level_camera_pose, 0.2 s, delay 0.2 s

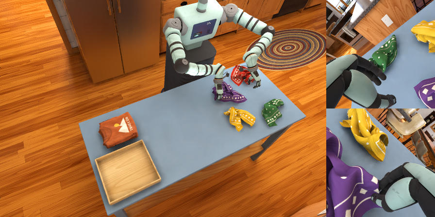R 426 1219 943, 0 100 0, 9 0 -100, 0, tips 13 36 102, 18 48 104, 3 48 104. L 648 1129 985, -1 100 0, -71 0 71, 30, tips 13 -18 105, 18 -60 105, 3 -60 105. Base. Camera 2098, 2 82 57, 100 -3 0
R606805486500600500509500400000t500500500i500500500m500500500 L662782496499600500429500571030t500500500i500500500m500500500 B500500500

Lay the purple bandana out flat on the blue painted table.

R602803484500600500513500401000t501509496i500492497m500497499 L660787495500600500432500573029t500499499
